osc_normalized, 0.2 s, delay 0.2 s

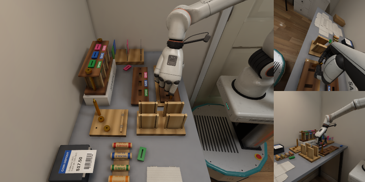R 508 138 102, -5 -18 -98, 22 96 -19, 1, tips 25 49 154, 26 82 156, 9 62 98, -14 57 87, -30 57 79. Base. Camera 610 645 620, 9 -67 -73, -100 -9 -3

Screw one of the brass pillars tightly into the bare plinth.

[-0.008, -0.006, -0.005, -0.002, 0.001, -0.404, 1.00, 0.000, 0.000, 0.000, 0.000, 0.000, 0.000, 0.000, 0.000, -0.015, -0.005, 0.004, -0.015, -0.001, 0.004, -0.012, 0.000, 0.000, 0.000]
